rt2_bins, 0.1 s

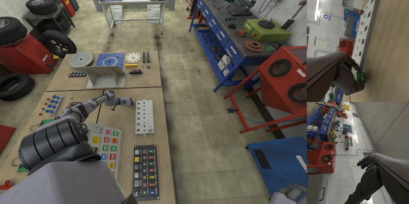R 509 -376 1270, 72 -62 -30, 67 53 52, 96, tips 15 -12 123, 26 105 124, 5 106 125, -16 106 122, -40 102 103. L 339 567 869, 56 25 -79, -55 82 -13, 12, tips 14 -27 124, 22 -64 126, 5 -44 67, -11 -40 59, -27 -38 54. Base. Camera 201 51 1763, 31 38 -87, 78 -63 0

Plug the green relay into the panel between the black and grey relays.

0 128 128 128 128 128 128 0 128 128 128 128 128 128 128 128 128 128 128 128 128 128 128 128 128 135 128 128 128 255 128 128 128 128 128 128 128 128 128 128 128 128 128 128 128 128 128 128
